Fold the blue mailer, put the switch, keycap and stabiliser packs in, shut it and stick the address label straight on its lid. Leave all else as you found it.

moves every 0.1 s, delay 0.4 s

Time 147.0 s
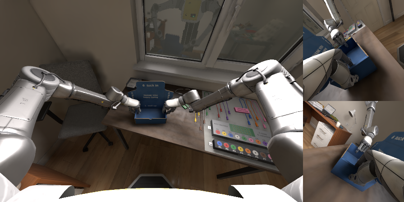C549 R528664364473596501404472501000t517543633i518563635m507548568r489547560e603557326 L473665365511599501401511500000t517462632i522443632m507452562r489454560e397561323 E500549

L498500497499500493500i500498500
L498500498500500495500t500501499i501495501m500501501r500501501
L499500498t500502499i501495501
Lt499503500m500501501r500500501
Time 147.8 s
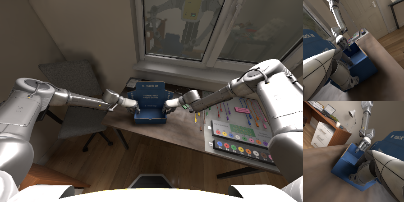C549 R528664363472596500404472501000t517543633i518563635m507548568r489547560e604556324 L473664363527596500404527501007t516468632i522437633m507452564r489455561e390569316 E500549

Rt500499500i501500500 L500467500t498511502i496483502m500501509r500502507
Ri501501500 L498460500500499500500t498513501i497483502m499500507r500501506
R499498499t500499500 L495464499499497501500t498513501i498485501m499499505r500501504e493469500
R500483498i500501500 L485475500498492502500i498490500
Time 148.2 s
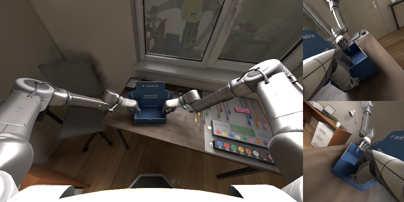C549 R528664363472596500404472501000t517542633i517563635m507548568r489547560e604556324 L473663363528596500404528500012t515471632i521433633m507453568r489455563e390569316 E500549

R500467499t499497500i499503500 L475486502498488502500t499505500
R502460499500501500500t499490500i499508500m500500502r500498504 L468493501498484503500r500500501
R507464499500502499500t498486500i499512500m500499508r500499505 L465496501498483503500
R523477500500507497500t498486500i499512500m500499505r500499506 L464497502498482504500
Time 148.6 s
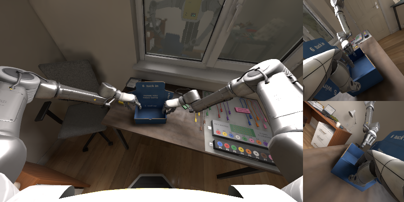C549 R528663362472596500404472501000t517540634i518565635m507548568r489547560e604556324 L471648363527596500404527497038t512487634i517412636m506453579r489456570e386557315 E500549

R540491502501513496500t498487500i499511500m500500507r500499506 L465498504497482504500
R550499502501516495500t498489500i499510500m500500506 L469498505497482504500
R554501502501517494500t498489500i500511500r500498504 L472499507498482504500
R553502503501517494500t498489500i500511500 L476500511498482504500
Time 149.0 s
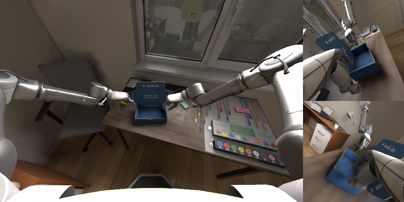C549 R531648363474596502404474503016t515529634i517576635m507547573r489546564e609544322 L458646364522597503406522474042t512489634i516409635m506453580r489457571e377551308 E500549

R553502503501517494500i500506500m500500501 L481502515498482504500
R553502503501517493500i500501500 L488504521498482504500
R553502503501517493500i500499500 L494505526498482504500
R552502503501517494500 L500506530498482505500
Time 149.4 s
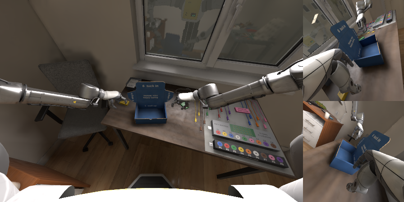C549 R548648364481598507405480523034t513517634i516587635m507547579r489544570e623541311 L445645367517599504414517452042t512490634i516409635m506453580r489457571e370548301 E500549

R552502503502517494500 L503507533498482505500
R552501503502518493500 L505508534498482504500
R552501503502517493500 L505508535498482504500
R552501503502517493500 L505508535498482505500
